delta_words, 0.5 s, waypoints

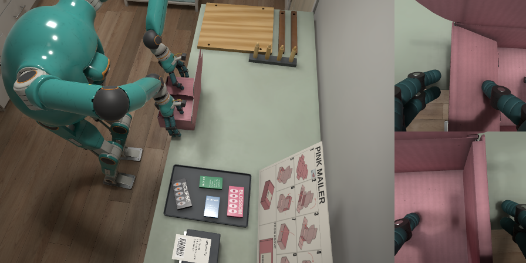R -111 1072 679, 31 94 -11, -14 -7 -99, 100, tips 0 -60 145, 12 58 147, -12 58 146. L -95 1031 867, 43 90 -12, -16 -5 -99, 50, tips 0 35 146, 12 -31 147, -12 -32 147. Base. Camera 1095, -3 86 51, 100 3 0

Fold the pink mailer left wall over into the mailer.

R left 1 down 6 near 1 tipnear 2 tipleft 1 open 1t500500501i500501500m500500500 L left 9 down 21 near 5 ccw 1 tipright 5 close 11t500499500i500511500m500511500 B500500500
